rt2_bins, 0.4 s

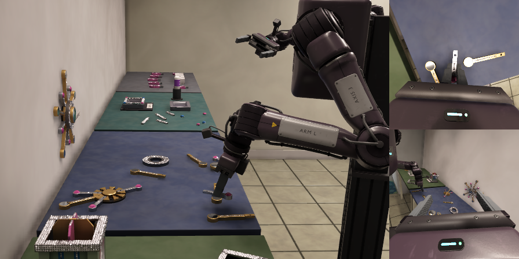R 328 -346 398, 40 91 -7, 85 -35 39, 110. L 290 246 55, 31 -1 -95, -2 -100 0, 10. Base. Camera 37 1344 539, 28 -92 -27, -96 -29 3

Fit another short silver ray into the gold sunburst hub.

0 129 129 128 128 128 128 0 165 137 137 129 129 117 255 128 128 128
